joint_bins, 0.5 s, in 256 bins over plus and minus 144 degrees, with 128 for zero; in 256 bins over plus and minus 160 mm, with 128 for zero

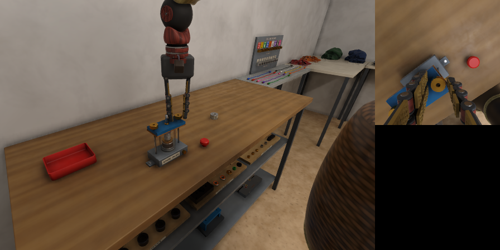R joints -27 26 33 87 0 33 47, 549 267 149, 1 0 -100, -34 -94 0, 34. Torso joints 380. Camera 52 501 409, 77 -42 -49, -47 -88 1

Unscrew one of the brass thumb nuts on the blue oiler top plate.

128 128 128 128 128 128 163 65 128
